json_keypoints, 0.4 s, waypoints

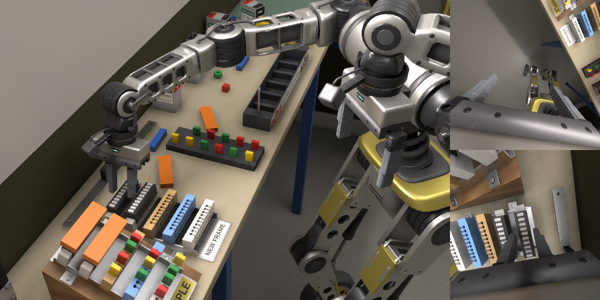R 637 -75 937, 13 17 -98, 77 -63 0, 34. L 298 272 1221, 0 0 -100, 0 -100 0, 110. Base. Camera 688 782 1735, -24 -73 -64, -95 32 0
{"right": {"points": [620.8, -94.8, 1053.9, 615.9, -57.4, 936.8, 657.8, -91.8, 936.6]}, "left": {"points": [298.4, 271.9, 1341.4, 298.4, 206.9, 1221.4, 298.4, 336.9, 1221.4]}, "base": [0.0, 0.0, 0.000]}

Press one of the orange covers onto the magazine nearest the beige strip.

{"right": {"points": [578.8, -138.5, 1078.1, 566.6, -102.9, 960.9, 614.4, -128.4, 960.7]}, "left": {"points": [297.4, 272.3, 1341.7, 297.4, 207.4, 1221.7, 297.4, 337.4, 1221.7]}}
